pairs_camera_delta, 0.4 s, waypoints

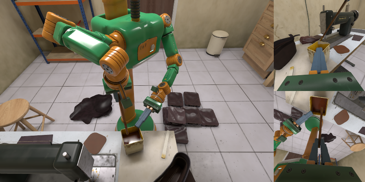R -67 29 533, -6 43 90, -95 24 -18, 8. L 6 148 608, -58 70 -41, -80 -41 43, 0. Camera 647, -3 -71 -71

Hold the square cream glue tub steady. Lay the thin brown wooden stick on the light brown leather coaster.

R: position x=-33 y=+4 z=-3 rotation rx=-5.0 ry=-0.5 rz=-7.0 grip=-3 | L: position x=+0 y=+1 z=+0 rotation rx=+0.1 ry=+0.1 rz=-0.1 grip=+1
